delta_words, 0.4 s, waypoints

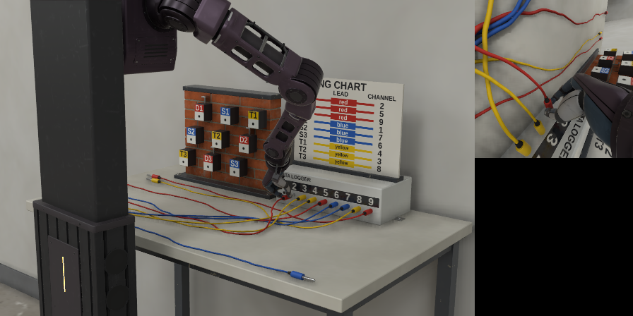R 136 520 1869, 59 74 32, -72 31 62, 3, tips 13 28 104, 13 51 105, 6 38 55, -8 35 49, -18 35 44. Base. Camera 561, 0 22 98, 100 0 0

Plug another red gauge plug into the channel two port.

R right 3 away 4 tipaway 0 close 3t501510497i502491497m500500500r500500500l499500499 B500500500
